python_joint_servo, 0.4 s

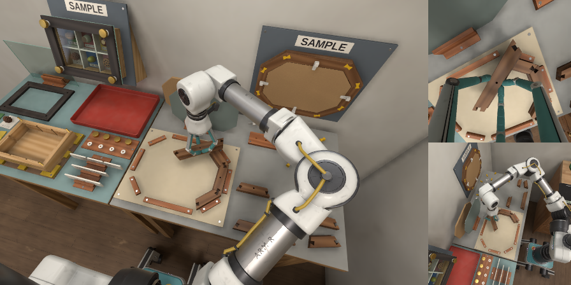R joints 136 35 -111 95 -65 87 22, 565 -92 917, 0 0 -100, -84 -54 1, 20, tips 0 -29 199, 7 8 196, -7 8 196. Torso joints 171. Base. Camera 186 -238 1583, 53 13 -84, 25 -97 1
arm.servo_j([2.372, 0.607, -1.943, 1.652, -1.135, 1.511, 0.376])
arm.gripper.move(0.020)
arm.move_thumb(0.000, -0.029, 0.199)
arm.move_index(0.007, 0.008, 0.196)
arm.move_middle(-0.007, 0.008, 0.196)
torso.move(0.171)
base.move(0.000, 0.000, 0.000)

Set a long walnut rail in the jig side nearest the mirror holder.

arm.servo_j([2.384, 0.440, -2.013, 1.511, -1.060, 1.447, 0.887])
arm.gripper.move(0.005)
arm.move_thumb(0.000, 0.003, 0.189)
arm.move_index(0.009, -0.012, 0.193)
arm.move_middle(-0.008, -0.012, 0.193)
torso.move(0.170)
